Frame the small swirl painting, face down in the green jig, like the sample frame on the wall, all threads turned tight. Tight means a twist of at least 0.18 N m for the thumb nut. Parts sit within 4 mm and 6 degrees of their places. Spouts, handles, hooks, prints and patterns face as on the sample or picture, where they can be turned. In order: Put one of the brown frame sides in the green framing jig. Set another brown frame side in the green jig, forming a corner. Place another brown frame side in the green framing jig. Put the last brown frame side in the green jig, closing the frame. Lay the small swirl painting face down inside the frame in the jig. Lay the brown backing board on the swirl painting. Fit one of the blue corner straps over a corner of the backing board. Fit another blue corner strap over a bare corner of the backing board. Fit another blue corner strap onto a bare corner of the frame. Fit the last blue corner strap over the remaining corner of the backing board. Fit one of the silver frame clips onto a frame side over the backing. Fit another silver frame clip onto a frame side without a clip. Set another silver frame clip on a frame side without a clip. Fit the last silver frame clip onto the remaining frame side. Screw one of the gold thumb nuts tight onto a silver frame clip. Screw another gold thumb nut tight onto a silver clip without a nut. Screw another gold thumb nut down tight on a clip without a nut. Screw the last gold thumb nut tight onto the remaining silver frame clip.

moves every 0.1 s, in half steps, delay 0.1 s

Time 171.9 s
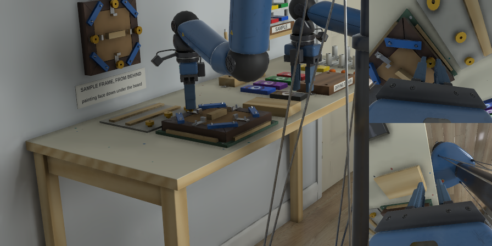C517 R581614682500600500577500436032e653569650 L500620674500600500502500600023e535575603

hold
hold
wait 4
L502498501500502500510
L502498501500502500508
hold
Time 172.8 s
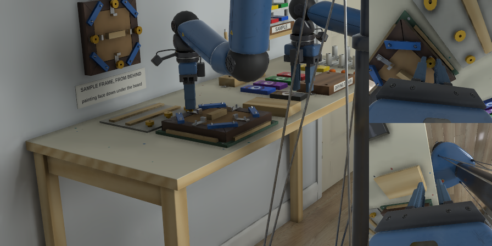C517 R581614682500600500577500436032e653569650 L500620674500600500504500600023e535575603

hold
L501498498
hold
L498496499500500500507
L500488500
